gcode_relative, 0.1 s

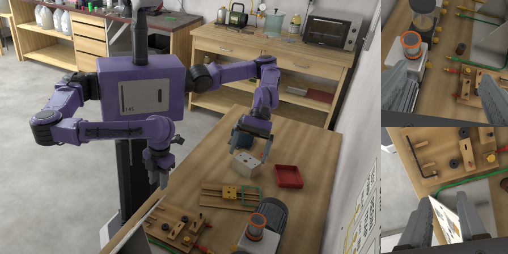R 469 -18 226, -1 0 -100, 79 62 -1, 34. L 524 262 332, 58 -50 -64, -66 -75 0, 94. Base. Camera 1231 -188 934, -80 28 -53, 30 95 6

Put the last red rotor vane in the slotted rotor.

T1 G91 G1 X9.7 Y9.1 Z-19.9 A0.1 B0.0 C1.1 S33.8
